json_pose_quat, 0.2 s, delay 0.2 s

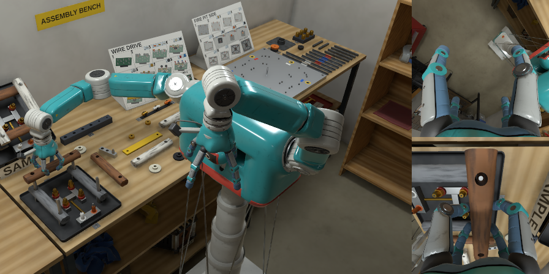R 490 -486 129, -1 0 -100, -70 -71 1, 47, tips 0 -29 122, 32 0 123, 0 32 122, -29 0 122. L 434 236 576, 0 0 -100, 0 -100 0, 126, tips 0 73 123, 73 0 123, 0 -73 123, -73 0 123. Base. Camera 1003 703 1240, -59 -52 -62, -69 72 6
{"right": {"position": [0.490, -0.486, 0.129], "rotation": [0.002, 0.925, -0.380, -0.006], "gripper": 0.047, "thumb": [0.000, -0.029, 0.122], "index": [0.032, 0.000, 0.123], "middle": [0.000, 0.032, 0.122], "ring": [-0.029, 0.000, 0.122]}, "left": {"position": [0.434, 0.236, 0.576], "rotation": [0.001, 1.000, 0.000, 0.002], "gripper": 0.126, "thumb": [0.000, 0.073, 0.123], "index": [0.073, 0.000, 0.123], "middle": [0.000, -0.073, 0.123], "ring": [-0.073, 0.000, 0.123]}, "base": [0.000, 0.000, 0.000]}

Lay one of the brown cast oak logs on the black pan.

{"right": {"position": [0.490, -0.485, 0.092], "gripper": 0.033, "thumb": [0.000, -0.008, 0.113], "index": [0.000, 0.001, 0.108], "middle": [0.003, 0.001, 0.107], "ring": [0.000, 0.001, 0.108]}}
